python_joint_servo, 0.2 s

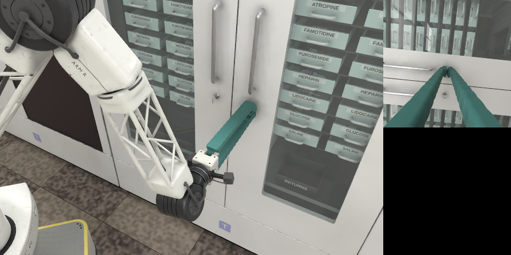R joints 21 36 127 -67 -83 -73, 958 54 880, 71 71 0, -1 1 -100, 2. Torso joints 191. Camera 578 -751 1531, 18 75 -63, 97 -25 -2
arm.servo_j([0.370, 0.629, 2.210, -1.173, -1.452, -1.279])
arm.gripper.move(0.002)
torso.move(0.191)

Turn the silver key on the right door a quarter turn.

arm.servo_j([0.369, 0.630, 2.208, -1.172, -1.451, -1.259])
arm.gripper.move(0.017)
